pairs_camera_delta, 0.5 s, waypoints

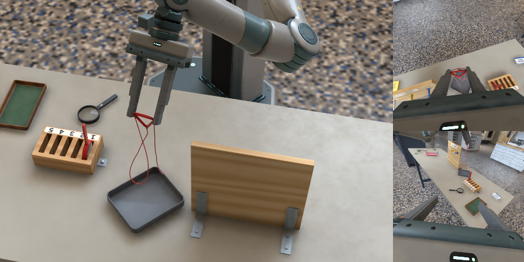R -456 -410 1761, 49 87 -6, -81 43 -41, 128. L -109 -34 1372, -24 95 20, -93 -29 25, 48. Camera 1322, 0 -65 -76

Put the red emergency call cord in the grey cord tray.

R: position x=+0 y=+0 z=+0 rotation rx=-0.1 ry=+0.0 rz=+0.0 | L: position x=-8 y=+15 z=-16 rotation rx=-0.4 ry=+0.1 rz=+0.4 grip=-5
